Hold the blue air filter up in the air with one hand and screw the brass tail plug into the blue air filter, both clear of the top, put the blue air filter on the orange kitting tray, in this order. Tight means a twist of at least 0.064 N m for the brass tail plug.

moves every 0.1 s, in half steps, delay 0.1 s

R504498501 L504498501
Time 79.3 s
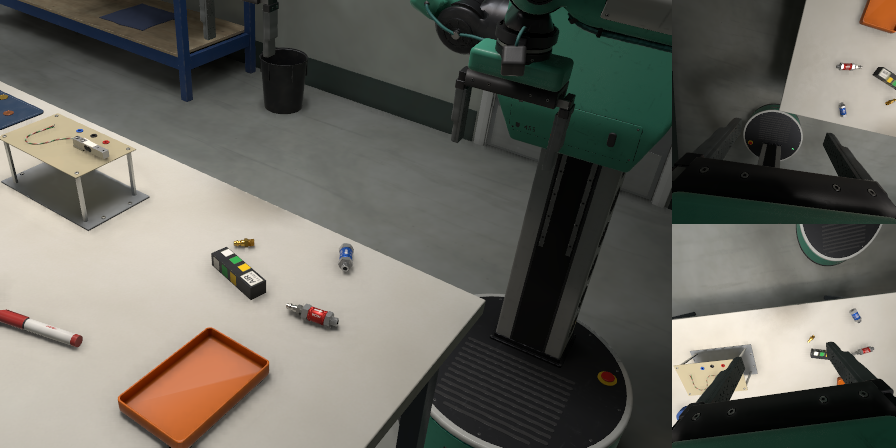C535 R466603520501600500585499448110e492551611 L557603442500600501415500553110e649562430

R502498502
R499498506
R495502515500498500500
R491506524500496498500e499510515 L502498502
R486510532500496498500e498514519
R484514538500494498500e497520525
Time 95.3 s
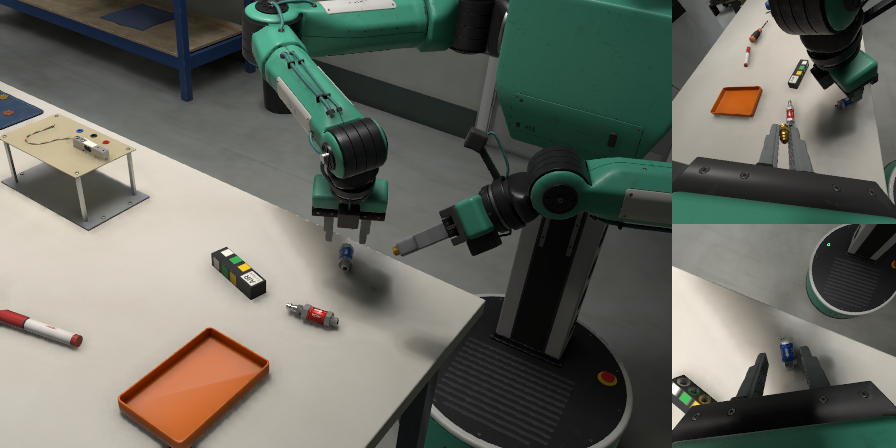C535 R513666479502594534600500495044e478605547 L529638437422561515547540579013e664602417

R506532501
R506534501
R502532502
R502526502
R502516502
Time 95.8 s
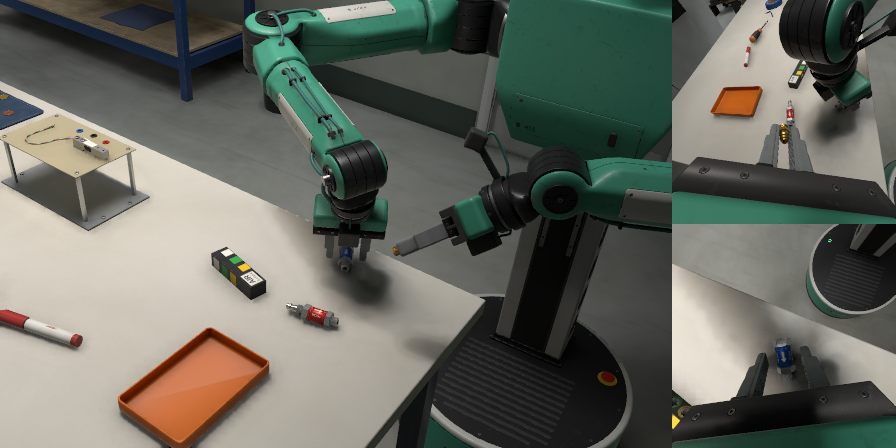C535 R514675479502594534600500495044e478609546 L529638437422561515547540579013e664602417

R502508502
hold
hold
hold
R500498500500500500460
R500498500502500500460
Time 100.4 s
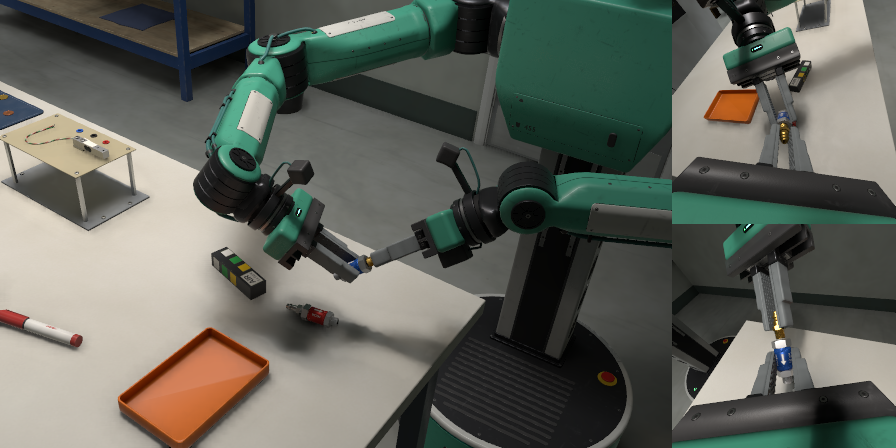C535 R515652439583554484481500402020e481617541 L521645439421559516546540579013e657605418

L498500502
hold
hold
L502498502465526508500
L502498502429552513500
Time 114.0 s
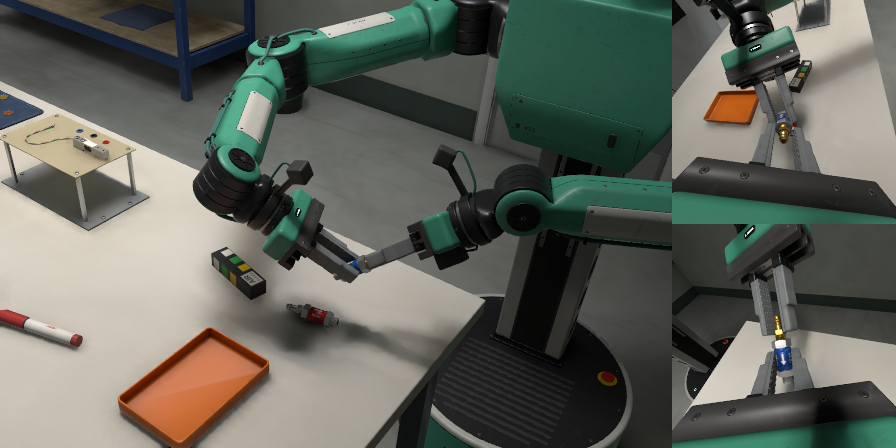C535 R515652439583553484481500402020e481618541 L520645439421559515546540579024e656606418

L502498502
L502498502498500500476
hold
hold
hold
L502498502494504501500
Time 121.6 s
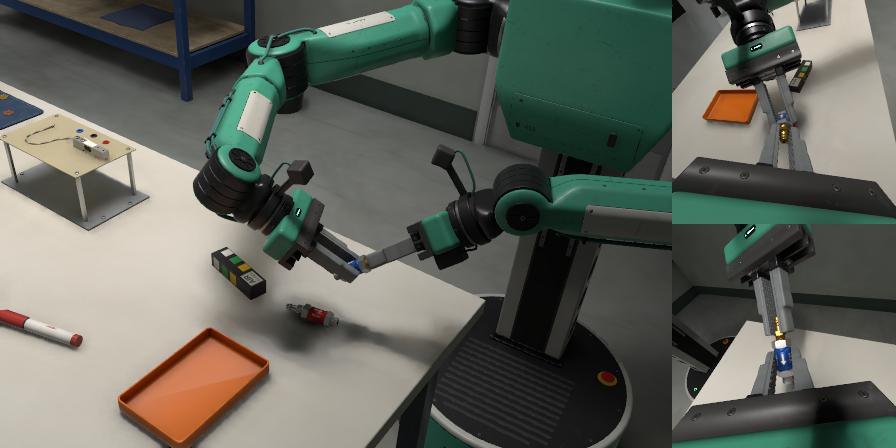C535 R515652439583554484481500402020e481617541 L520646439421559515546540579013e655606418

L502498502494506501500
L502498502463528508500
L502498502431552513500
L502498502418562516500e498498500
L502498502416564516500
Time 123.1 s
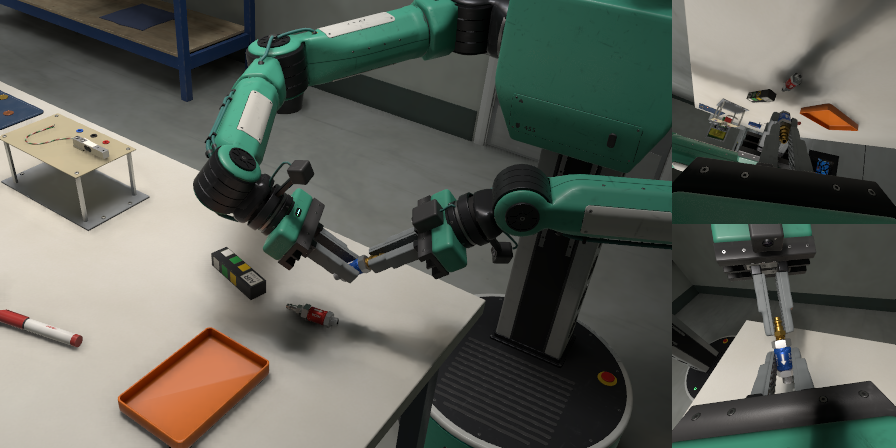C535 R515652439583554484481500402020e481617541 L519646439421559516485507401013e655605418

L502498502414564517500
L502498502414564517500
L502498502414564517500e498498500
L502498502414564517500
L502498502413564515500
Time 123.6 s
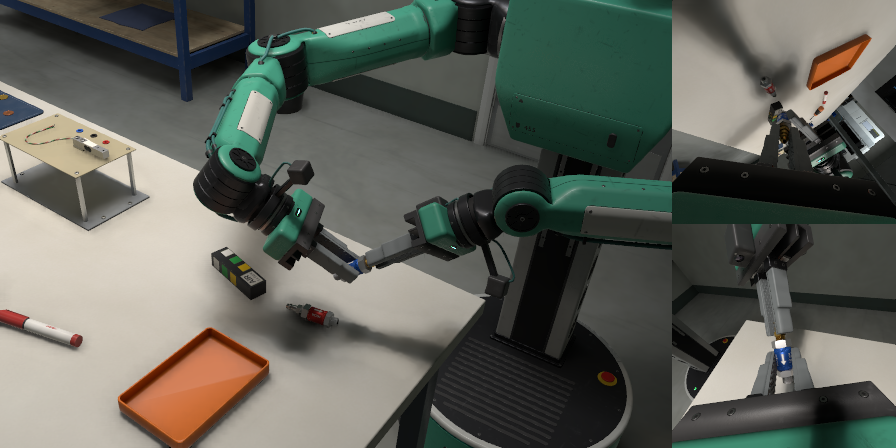C535 R515652439583554484481500402020e481617541 L519646439421559516441434453013e655605418

L502498502416562516500
L502498502427554514500
L502498502441544511500
L502498502455534508500
L502498502465526508500
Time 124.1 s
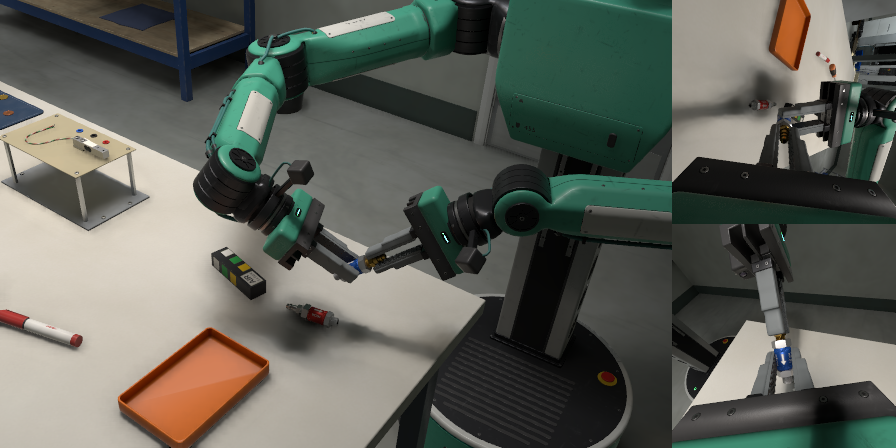C535 R515652439583554484481500402020e481617541 L519646439421560516448422535013e655605418

L502498502473520506500
L502498502479516505500
L502498502486510503500
L502498502494504501500
L502498502496502501500
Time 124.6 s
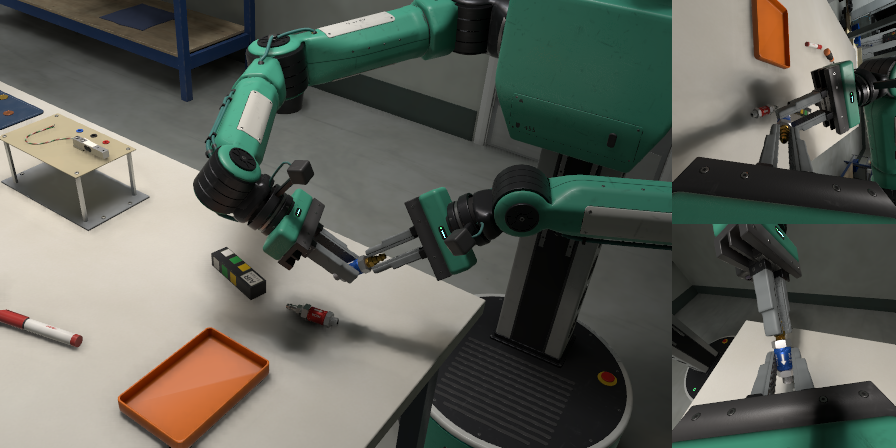C535 R515652439583554484480500402020e481617541 L519646439421559516458429557013e655606418

L502498502496502501500
L502498502496504501500
L502498502496504501500
L502498502496502501500
L502498502496502501500
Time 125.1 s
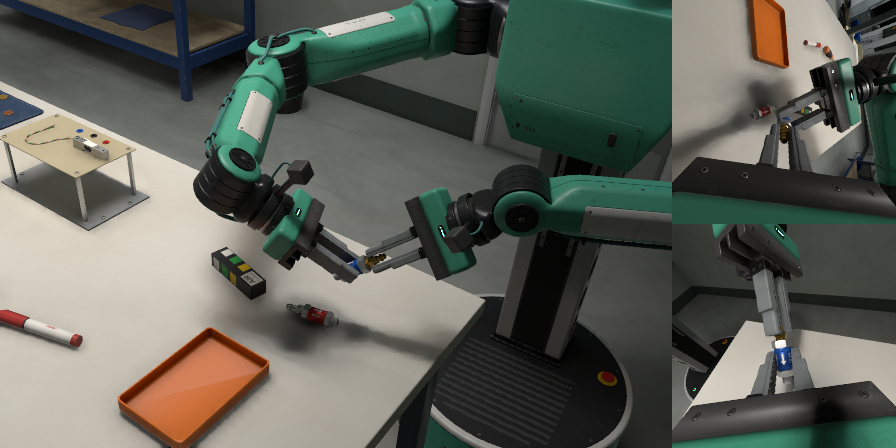C535 R515652439583554483480500402020e481617541 L519646439421560516460431560013e655606418

L502498502500500500500
hold
hold
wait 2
L502498502500500500521
hold
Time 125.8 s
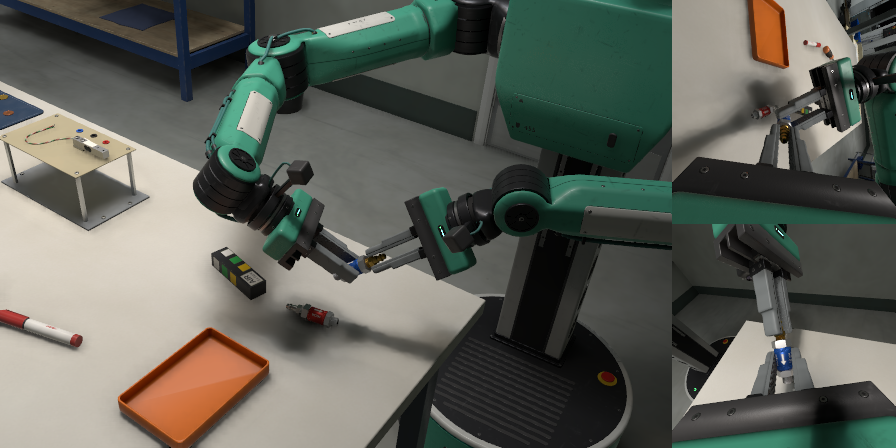C535 R515652439583554484480500402020e481617541 L519646439421560516460431560013e655606418

hold
hold
R498500500500502502500 L504496501
R489504498503504503500 L510492500
R474508491508512508500 L520484498
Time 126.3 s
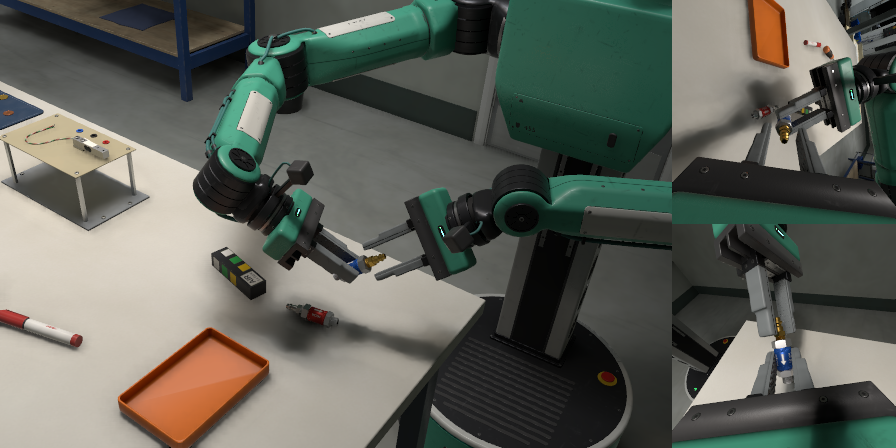C535 R514652439583554484480500402020e481617541 L519646439421560516459431560034e655606418

R453512480516524517500 L532476495
R431516466526538525500 L542468495
R411516450532554532500 L550462493
R399516440533566538500e519450457 L554460492
R395512439531574538500e524448452 L550464493
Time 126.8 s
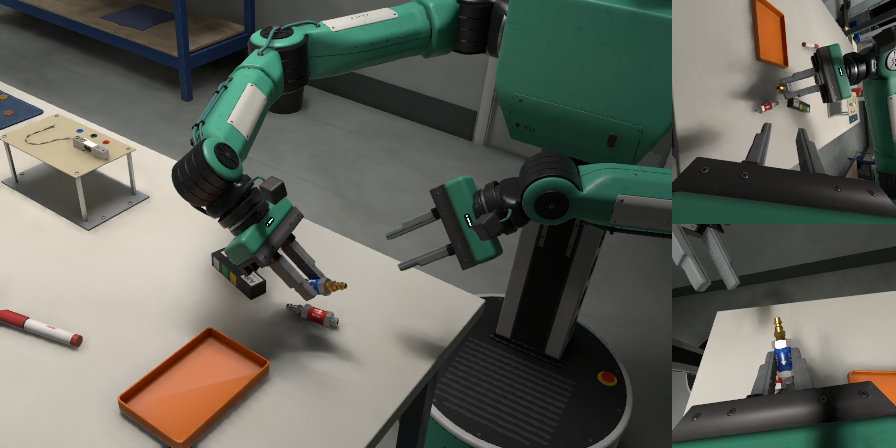C535 R498657431566571474452513413020e482611537 L528639437421560516459431560034e664603417

R393512439525578538500e530458450 L540470493
R402516444515574533500e533472446 L526480496
R416524453510564527500e536486451 L515488501
R440530468504546520500 L508494500
R463532481501530514500
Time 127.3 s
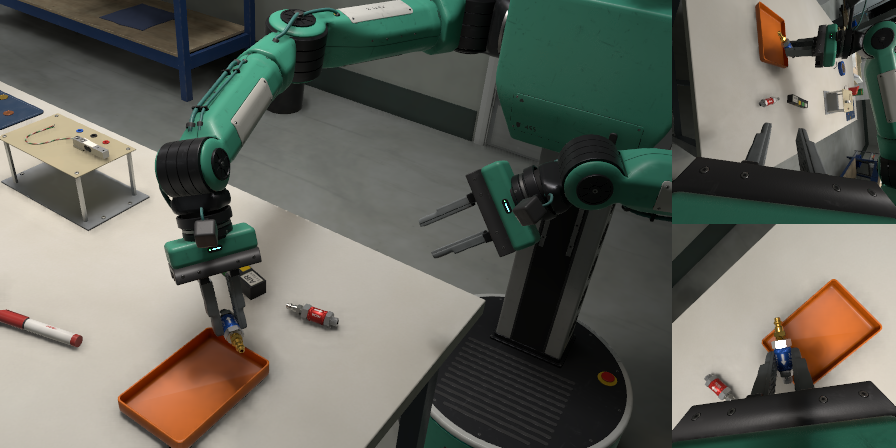C535 R471662416520591464407506465020e489601525 L537633436421560516459431560034e673599416

R484532493500516508500
R496520499 L500498502
hold
R503500503
hold
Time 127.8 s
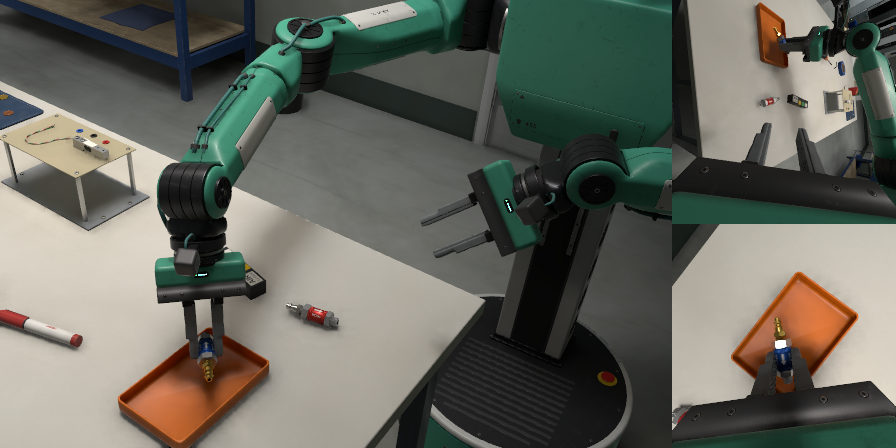C535 R466669413508592463402500479020e492603521 L537632436421560516459431560034e673599416

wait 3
L500498502
hold
hold
R501498504
R503502503
R503506503
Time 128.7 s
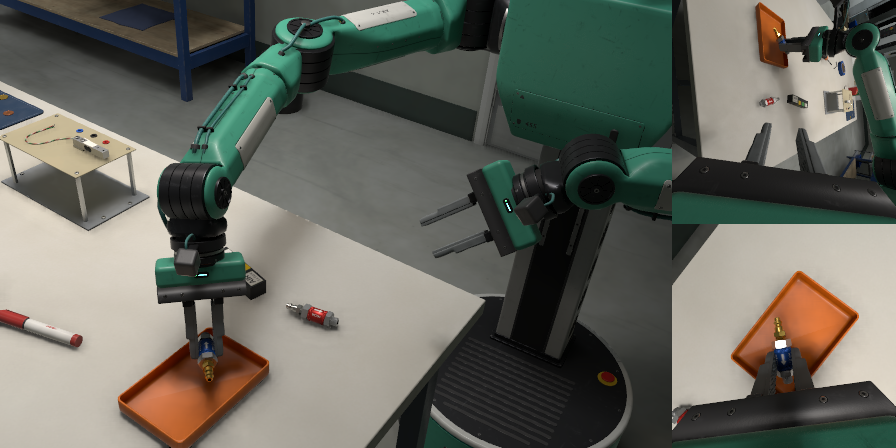C535 R466670413508592463402500479020e492604522 L537632436421560516459431560034e673599416

R503506503
R502506502
R502506502
R502508502
R503508503
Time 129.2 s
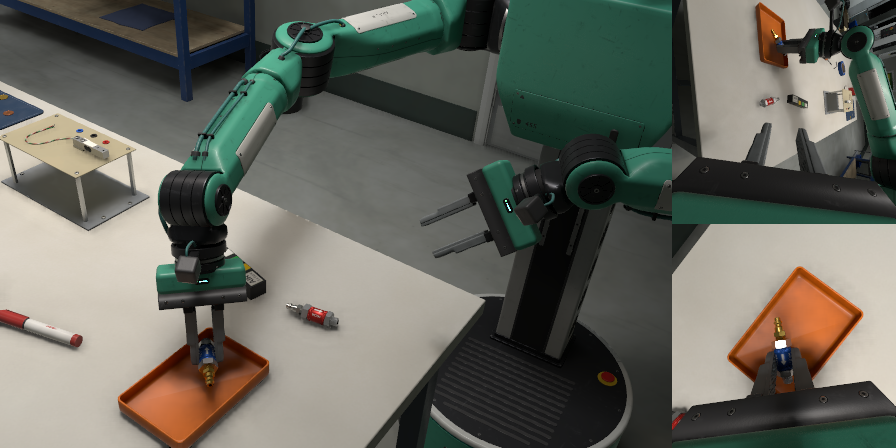C535 R466673413508592463402500479020e492605521 L537632435421560516459431560034e673599416

R503506503
R502506502
R502508502
R502508502
R503508503
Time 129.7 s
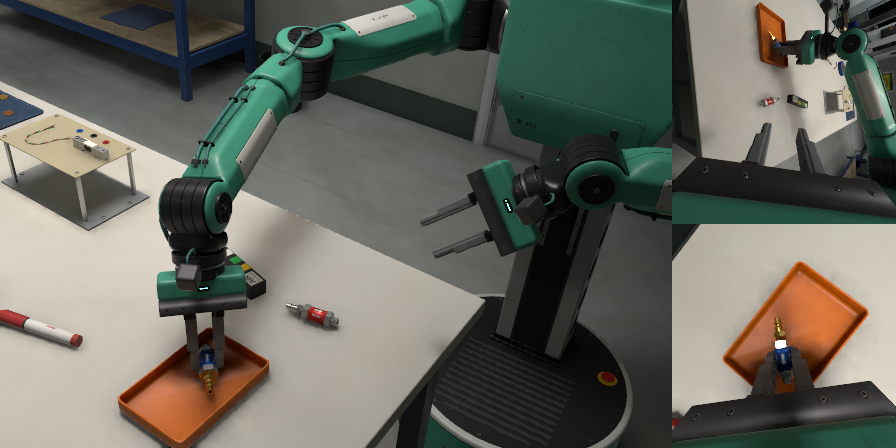C535 R466676413508592463402500479020e492607521 L537632435421560516459431560034e673599416

R503508503
R503506503
R502506502
R503498503
hold
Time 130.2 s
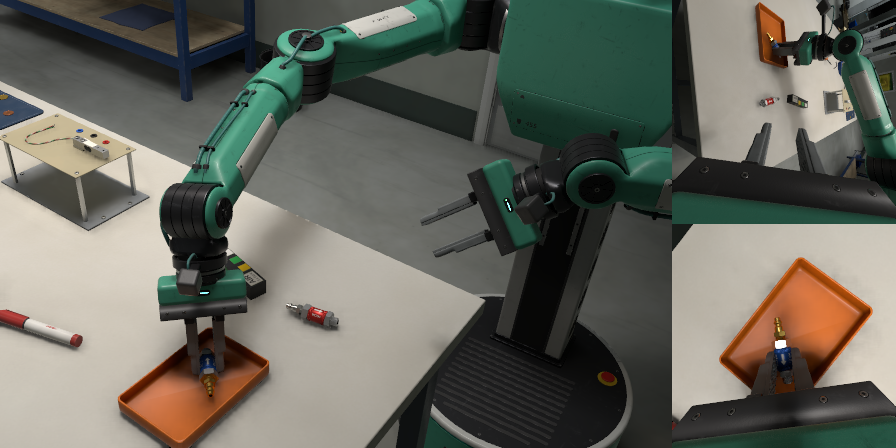C535 R466677413508592463402500479020e492608521 L537632436421560516460431560034e673599416

R500498502
hold
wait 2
R502498502500500500520
hold
hold
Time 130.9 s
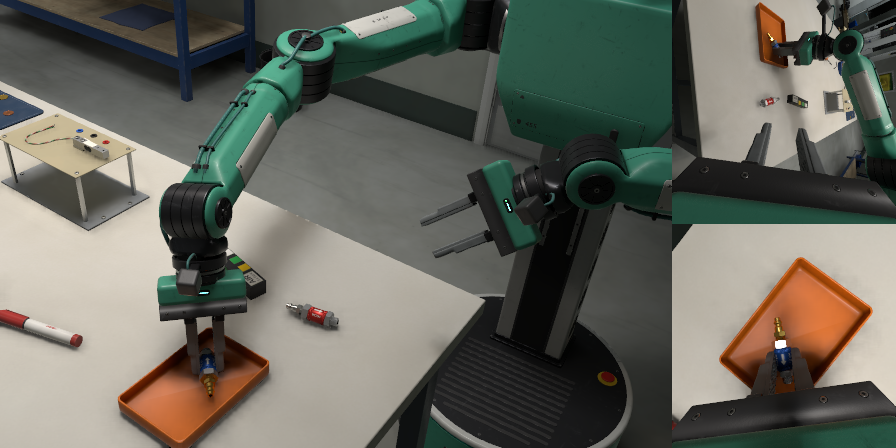C535 R466677413509593463402500479026e492608521 L537632436421560516459431560034e673599416

hold
R503492503
R501486506
R502476508
R502466510
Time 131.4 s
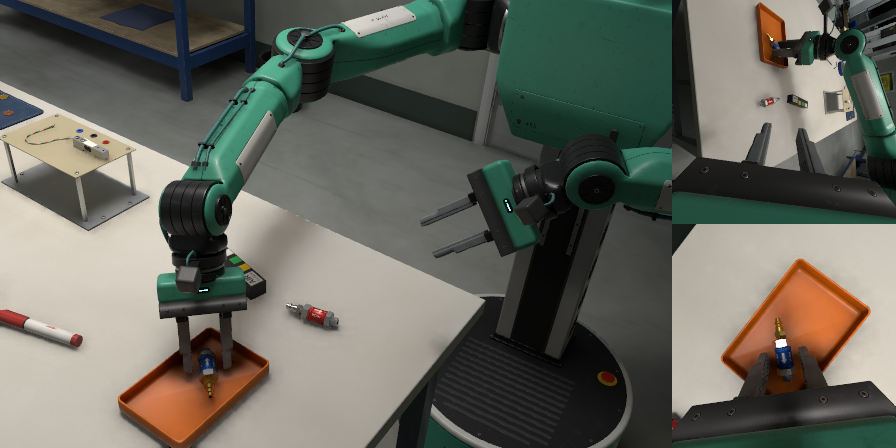C535 R466676414509593463402501479040e492608521 L537632435421560516459431560034e673599416

R503452516
R505436523
R510424528
R514418536e479452535
R517418539502500500500
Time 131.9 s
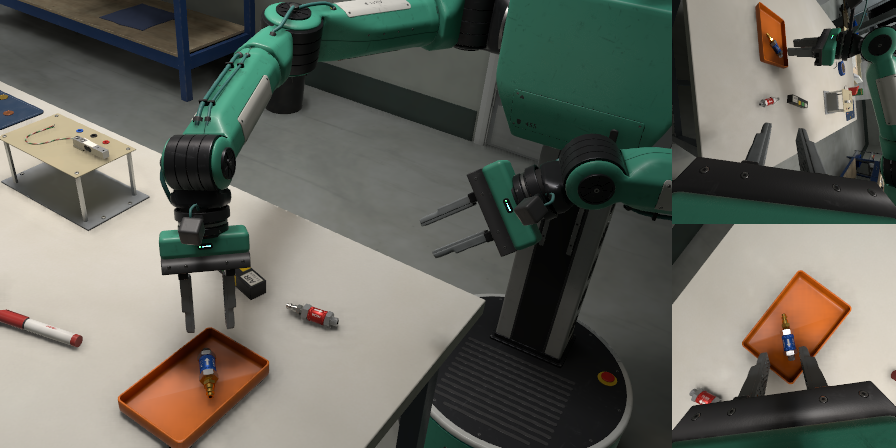C535 R467662418508592463402500479040e487599529 L537632436421560516460431560034e673599416

R517426539
R515442530
R511460520
R506476511
R503490505
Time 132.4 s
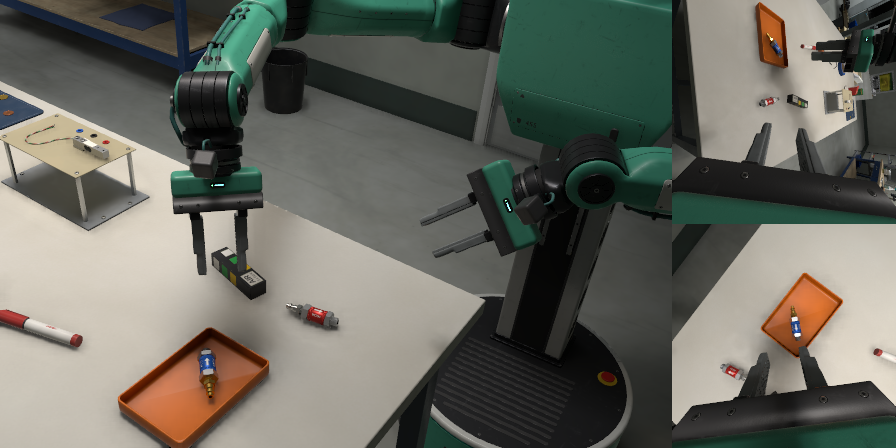C535 R470644426508593463402500479040e482589539 L537632436421560516459431560034e673599416

hold
hold
hold
hold
hold
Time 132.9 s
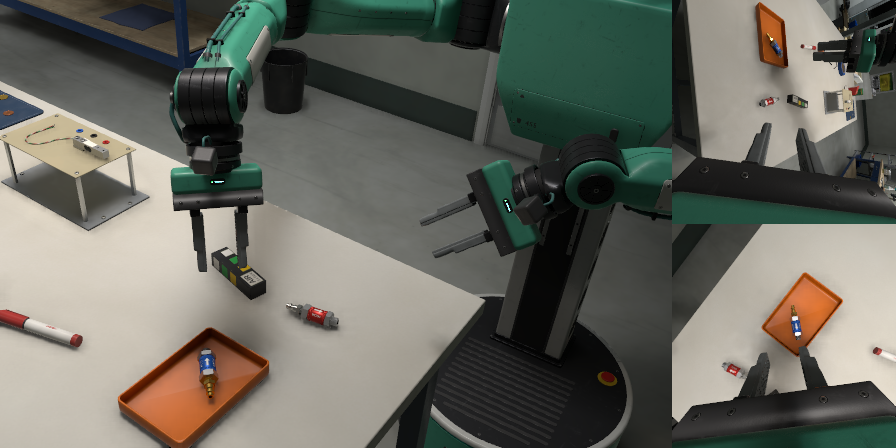C535 R470643426509593464402501478040e482589539 L537632436421560516459431560034e673599416

hold
hold
hold
hold
hold
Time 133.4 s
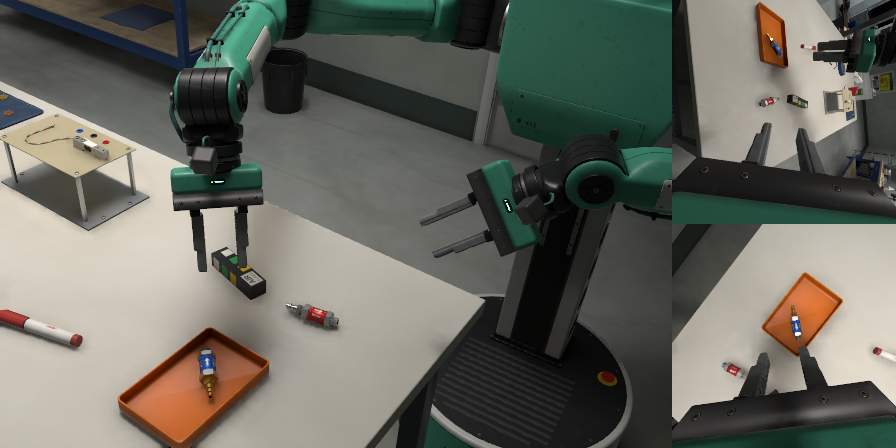C535 R470643426509593464402501478040e482589539 L537632436421560516459431560034e673599416

done
